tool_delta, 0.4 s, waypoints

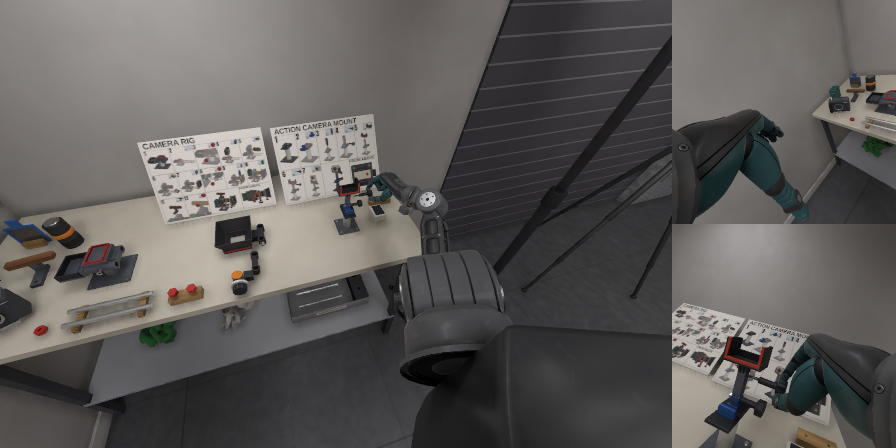R 116 561 686, -58 73 37, -26 -60 76, 11, tips 15 28 124, 15 62 126, 7 45 63, -11 43 56. L -476 294 -128, -12 98 16, 98 14 -12, 96, tips 15 12 123, 21 -106 124, 4 -106 125, -13 -107 122. Base. Head -86 46. Camera 1570, 0 72 69, 100 0 0

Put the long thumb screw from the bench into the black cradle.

R495512504496498502489t502520494i503482493r500500500 L500500500 B500500500 E501500
